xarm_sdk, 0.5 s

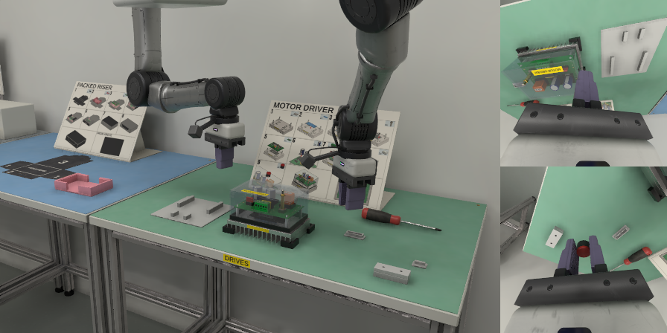R 254 -396 988, 1 0 -100, 23 97 0, 21. L 92 -115 1026, 0 1 -100, -18 98 1, 0. Base. Camera -436 -1136 1349, 49 83 -28, 86 -51 1
right.set_servo_cartesian([254.3, -396.5, 987.6, 179.8, 0.4, 166.5])
right.set_gripper_position(188)
left.set_servo_cartesian([92.4, -115.1, 1026.0, 179.4, 0.0, -169.6])
left.set_gripper_position(0)
base.move(0.0, 0.0, 0.0)

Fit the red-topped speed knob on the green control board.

right.set_servo_cartesian([203.6, -267.7, 1017.2, 179.8, 0.2, 200.5])
right.set_gripper_position(109)
left.set_servo_cartesian([92.5, -114.7, 1026.1, 179.4, 0.0, -169.6])
